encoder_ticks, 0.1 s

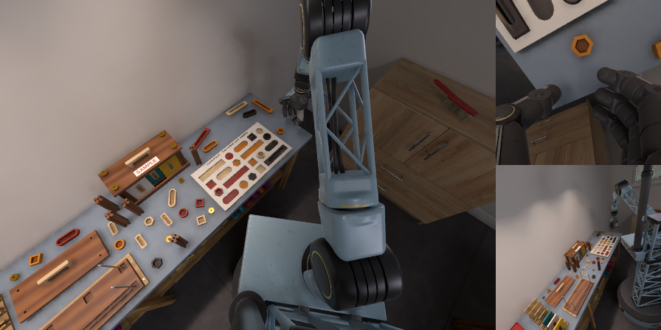R joints -18 52 -16 93 21 38 -33, 777 86 893, 0 0 -100, 91 41 0, 46, tips 0 -36 176, 30 33 178, 0 34 178, -30 33 178. Torso joints 590. Base. Camera 5 213 1723, 48 7 -87, 14 -99 0
1843,2637,1864,3105,2285,2485,1672,46,0,-36,176,30,33,178,0,34,178,-30,33,178,590,0,0,2048

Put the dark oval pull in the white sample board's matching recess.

1796,2673,1871,3031,2271,2513,1712,46,0,-36,175,30,33,178,0,34,178,-30,34,178,590,0,0,2048
